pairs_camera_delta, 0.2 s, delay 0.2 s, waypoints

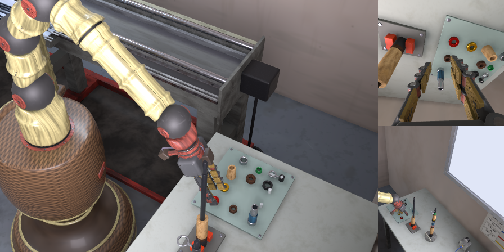R 68 181 1258, 37 69 62, 24 -72 66, 41. Camera 1166, 0 -67 -75

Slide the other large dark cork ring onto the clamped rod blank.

position x=+70 y=-38 z=+48 rotation rx=+0.5 ry=-10.7 rz=-12.9
